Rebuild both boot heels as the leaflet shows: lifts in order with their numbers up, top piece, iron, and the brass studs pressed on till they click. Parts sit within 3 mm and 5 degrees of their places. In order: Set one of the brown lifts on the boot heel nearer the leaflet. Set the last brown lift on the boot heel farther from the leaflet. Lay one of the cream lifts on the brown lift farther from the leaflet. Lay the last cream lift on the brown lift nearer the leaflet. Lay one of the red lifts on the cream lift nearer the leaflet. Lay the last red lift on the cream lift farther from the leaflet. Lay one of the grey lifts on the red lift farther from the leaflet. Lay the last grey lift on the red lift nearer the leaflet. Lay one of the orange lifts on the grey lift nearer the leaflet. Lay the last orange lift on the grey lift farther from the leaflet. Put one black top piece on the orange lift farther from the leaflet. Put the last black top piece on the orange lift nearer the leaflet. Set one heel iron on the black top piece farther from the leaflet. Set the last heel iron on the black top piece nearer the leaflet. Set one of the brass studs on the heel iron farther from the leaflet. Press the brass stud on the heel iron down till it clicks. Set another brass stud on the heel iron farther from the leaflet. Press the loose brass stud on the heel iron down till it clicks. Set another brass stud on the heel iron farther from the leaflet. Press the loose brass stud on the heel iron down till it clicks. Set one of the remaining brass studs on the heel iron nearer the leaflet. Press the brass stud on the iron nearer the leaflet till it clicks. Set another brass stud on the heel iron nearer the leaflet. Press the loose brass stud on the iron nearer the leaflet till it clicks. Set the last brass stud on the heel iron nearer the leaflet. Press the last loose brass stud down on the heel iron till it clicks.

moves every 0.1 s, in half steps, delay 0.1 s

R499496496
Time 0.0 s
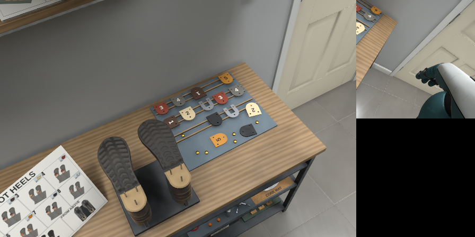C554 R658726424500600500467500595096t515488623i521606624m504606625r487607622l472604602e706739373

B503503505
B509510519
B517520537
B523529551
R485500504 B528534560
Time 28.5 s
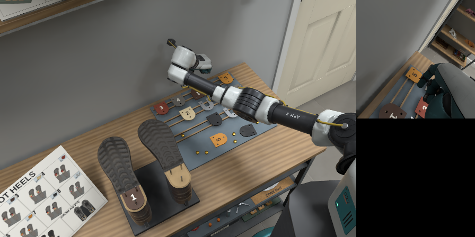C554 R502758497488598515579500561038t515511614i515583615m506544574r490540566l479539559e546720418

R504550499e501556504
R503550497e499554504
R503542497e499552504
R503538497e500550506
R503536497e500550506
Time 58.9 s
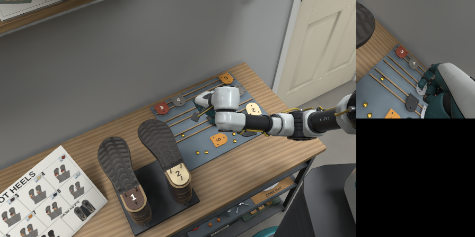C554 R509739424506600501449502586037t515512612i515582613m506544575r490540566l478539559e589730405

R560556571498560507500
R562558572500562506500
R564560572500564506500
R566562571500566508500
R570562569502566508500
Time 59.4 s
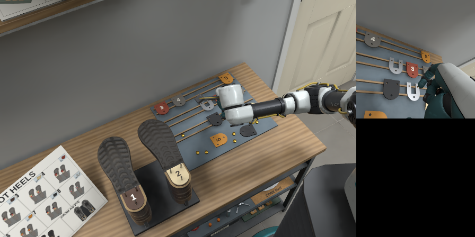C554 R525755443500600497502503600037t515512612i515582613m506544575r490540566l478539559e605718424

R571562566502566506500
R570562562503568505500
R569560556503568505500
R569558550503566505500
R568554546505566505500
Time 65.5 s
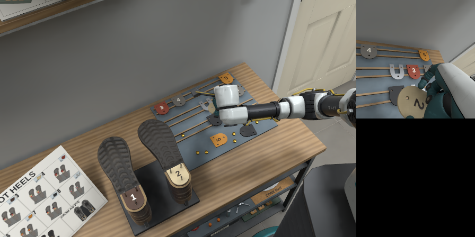C554 R516749440487599498507503600033t515514611i515579612m506545563r490543556l478542551e600723418

R419436422500432500500
R421436419501432502500
R421438419501434502500
R420442418502434499500
R424448415502434499500
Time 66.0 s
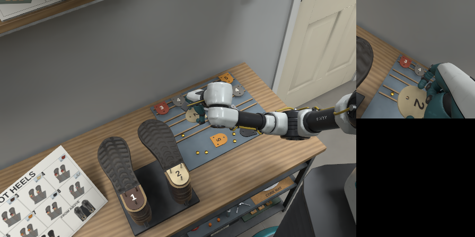C554 R495733419490599492450502587033t515514611i515579612m506545563r490543556l478542551e582730403

R423450413500432500500
R426454414501434502500
R426458414501434502500
R430466413501434502500
R431472411500434500500
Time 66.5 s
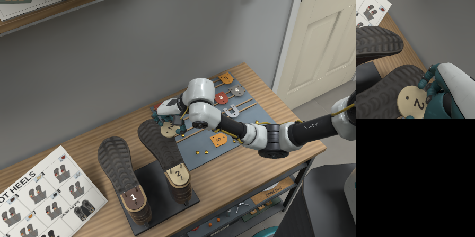C554 R475722397496599488410502543033t515514611i515579612m506545563r490543556l478542551e561727386

R430480409500434500500
R432490406501434502500
R436500407499434502500
R439514409499434502500
R447526415501440502500
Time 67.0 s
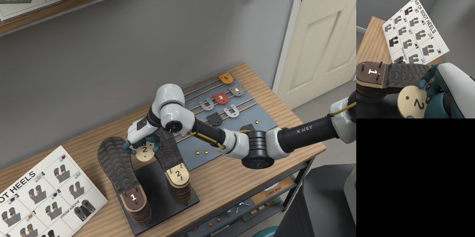C554 R457720373504599488401502484033t515514611i515579612m506545563r490543556l478542551e545717373

R461532432501454502500
R475528451501468502500
R489518474500482500500
R497506488
hold
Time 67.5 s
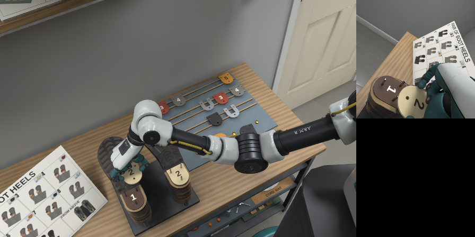C554 R449726360507599490412502453033t515514611i515579612m506545563r490543556l478542551e538709366

hold
hold
R501498498
R502498493
R504502474498498501500
R504504453
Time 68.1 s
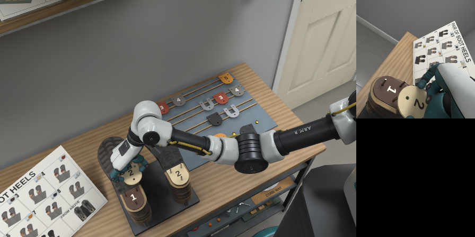C554 R449727360507599490411502454033t515514611i515579612m506545563r490543556l478542551e538709366

R503506441
R504508443
R503512456
R503516472
R503516487
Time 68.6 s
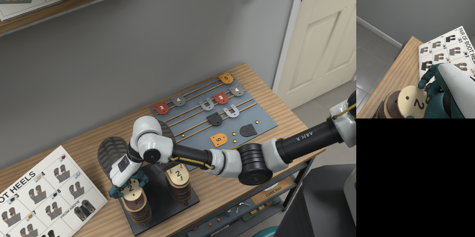C554 R449730347507599489412501453033t515514611i515579612m506545563r490543556l478542551e539710357

R503516497
R502516499
R501518498502500501500
R503526495507500504500
R503534495510500508500
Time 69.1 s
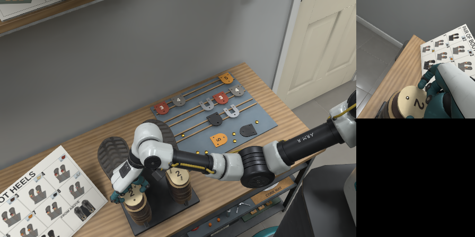C554 R449735346507599490412501453033t515514611i515579612m506545563r490543556l478542551e541712356

R503524497508500506500
hold
R501496498502500499500
hold
hold
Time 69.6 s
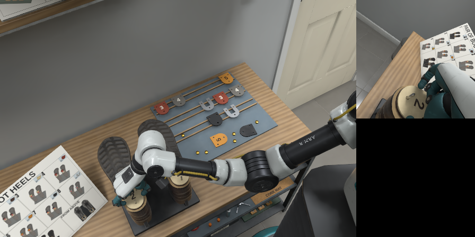C554 R449740346503600495412501453033t515514611i515579612m506545563r490543556l478542551e543714354

hold
Rt500505499i500496499
R503494497t500501500i500499500
R503490497t500499503i500502504
R502488499t500496506i500504507
R502482499t500493511i500509512m500499503r500499502l500499501
R502474499t501492510i500505509m500500506r500498506l501498505
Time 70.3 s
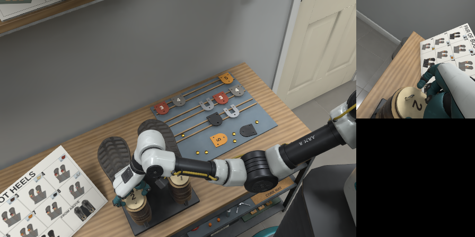C554 R449739346504600495412501453038t515511616i515583618m506545563r490543556l478542551e543714354

R501460498t502494506i500505505m500500506r500499504l500499503
R501452498t501498501m500500506r500497504l501498503
R503460497t499498500m500499505r500498504l501498503
R504476499m500500504r500499504
Rr500500502
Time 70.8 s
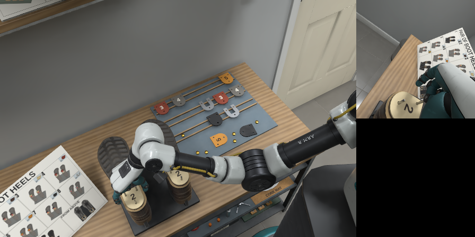C554 R449730346504600495412501453048t516504624i515591625m506543572r490540564l479538557e541711354

Rm500500501r500501502l500500501
hold
Rl500501501
hold
Rl500501501
Rl500500501
R505496497
hold
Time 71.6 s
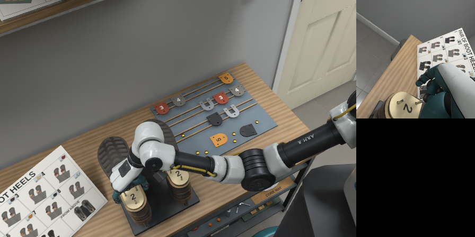C554 R449730346504600495412501453050t515503624i515591625m506544574r490541566l479539560e540711354

hold
hold
R505484526498514501500t500502500i500499500
R507472556498528499500m500500499r500500499l500500499
R507468591498540499500t500502500m500500501l501500500
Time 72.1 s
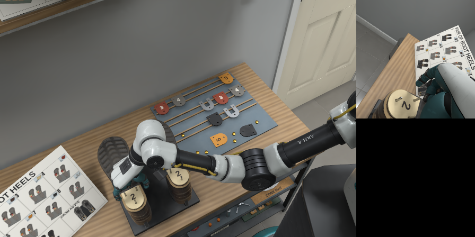C554 R450728349503600494409501459048t515504624i515590625m506544574r490541566l479539560e541712354

R509474611496544499500m500500499l500500499
R510482624496544501500t498500500i500500499m500500501l500500501
R508488626496544501500r500500501
R509490628498542501500t499499499i500500499
R510496626498540499500
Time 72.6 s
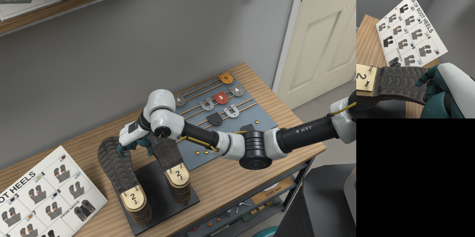C554 R451724380500599490400500496047t514504624i515590625m506543575r490541566l479539560e543714371

R510500626498540501500
R510502626498540501500t501500500
R513504627498540501500
R513506627496540501500
R514510625497540503500
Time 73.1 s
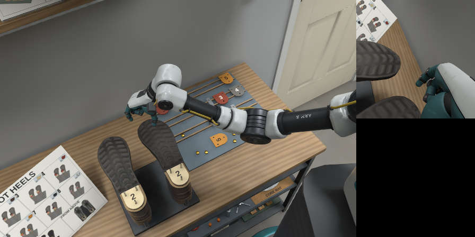C554 R453725413497599487405501532047t515504623i515589624m506543575r490541566l479539560e547713391

R514510625499538502500
R516514624499540502500
R516514624499540502500
R518518623499542502500
R519520621499542502500
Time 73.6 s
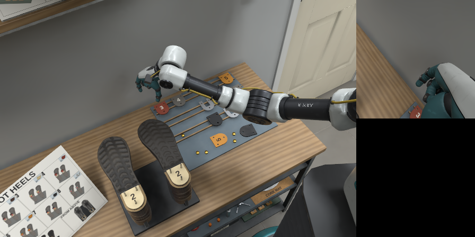C554 R456729447490599486423501563047t515504623i515589624m506543575r490541566l479539560e551707406

R520524617501542502500
R520524608501540504500
R518520584501534504500
R516516560501524502500
R510508529501514502500
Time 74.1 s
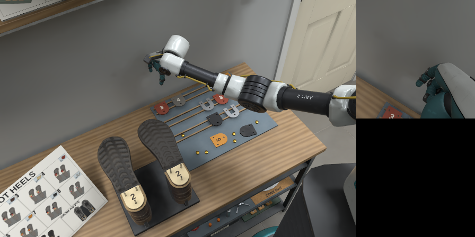C554 R461736475484598489448501586047t515504623i515589624m506543575r490541566l479539560e548697411

hold
R505496495502500499500
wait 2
R503496497
hold
R503500497
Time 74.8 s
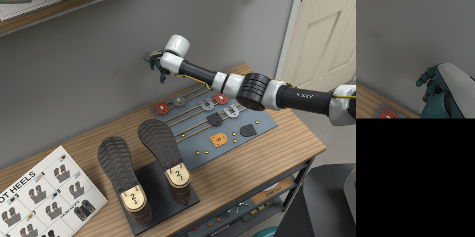C554 R461737478483598490452500587047t515504623i515589624m506543575r490541566l479539560e546695411

R503512497e496510501
R503524497e496526501
R503538497e496542501
R503544497e498546501
R503548497e498546501
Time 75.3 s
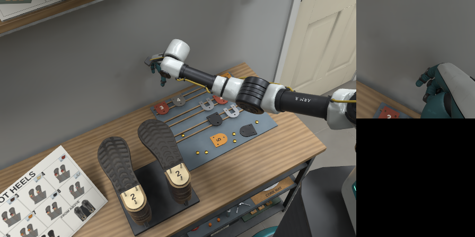C554 R461743478483598490451500587047t515504623i515589624m506543575r490541566l479539560e546700411

R503542497e499544502
R503538497e499544502
R503536497e499544502
R503534497e499544502
R503536497e499544504
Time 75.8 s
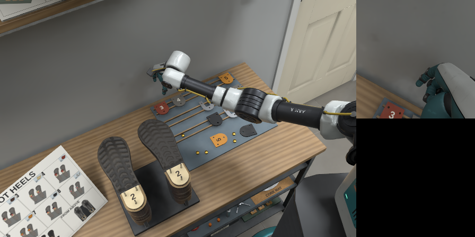C554 R461756478483598490451500587047t515504623i515589624m506543575r490541566l479539560e546713412

R505536497e499544504
R503532497e499542504
R504530499e497542505
R503536497e497546505
R503538497e499548504
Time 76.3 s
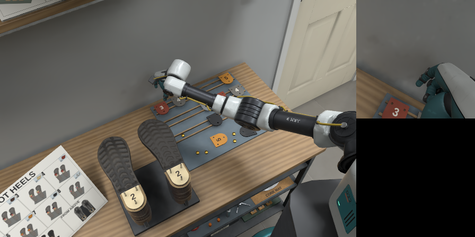C554 R461767478483598490452500587047t515504623i515589624m506543575r490541566l479539560e547726413

R503536497e499548504
R503532497500500500500e500546506
R503536497e500548506
R503536497e500548506
R503534497e500548506
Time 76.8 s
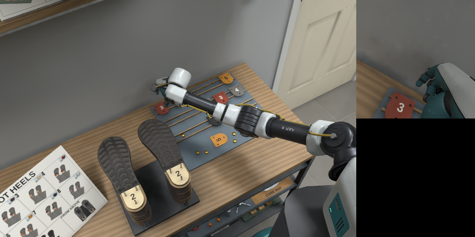C554 R461778477484598490452501587047t515504623i515589624m506543575r490541566l479539560e548740414

R503528497e500546508
R503518497e501542510
Re500524506
hold
hold
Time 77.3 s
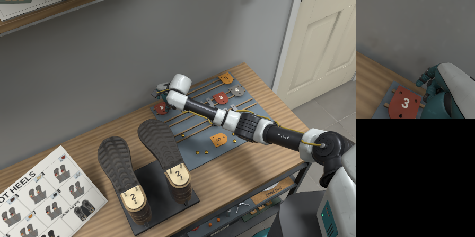C554 R461785477484598490452501587047t515504623i515589624m506543575r490541566l479539560e549751417

hold
R503500497
hold
R501502498
R498516494502502501500
